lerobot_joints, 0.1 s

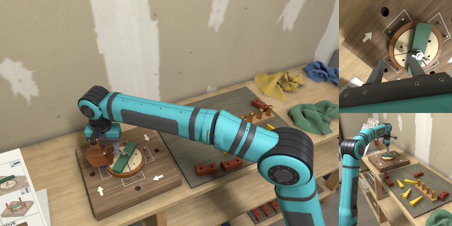R joints -61 19 75 0 86 -110, 444 690 964, 0 0 -100, -15 -99 0, 56. Camera -212 538 1710, 74 -8 -67, -11 -99 -1
{"j1.pos": -60.9, "j2.pos": 18.9, "j3.pos": 75.4, "j4.pos": 0.0, "j5.pos": 85.5, "j6.pos": -110.4, "grip.pos": 51}

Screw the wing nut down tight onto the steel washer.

{"j1.pos": -59.7, "j2.pos": 17.7, "j3.pos": 77.1, "j4.pos": 0.0, "j5.pos": 85.0, "j6.pos": -129.6, "grip.pos": 51}
